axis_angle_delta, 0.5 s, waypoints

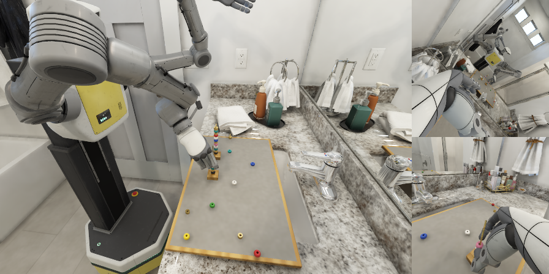R 603 -122 74, 37 23 -90, 58 -82 3, 9, tips 17 33 122, 18 68 124, 7 47 75, -10 44 67. L 609 230 551, 50 -85 -19, -77 -53 35, 104, tips 9 10 133, 25 -112 135, 7 -113 135, -11 -113 131. Base. Camera 717 -609 512, -23 80 -55, 97 26 -2

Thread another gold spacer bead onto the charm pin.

right position: 0.4 -7.4 -0.4; rotation: 0.39 -0.67 -0.63 0.7; gripper: 0.9; thumb: 0.0 0.0 0.0; index: 0.0 0.0 0.0; middle: 0.0 0.0 0.5; ring: 0.0 0.0 0.4
left position: 0.0 0.0 0.0; rotation: 0.61 -0.80 0.01 0.1
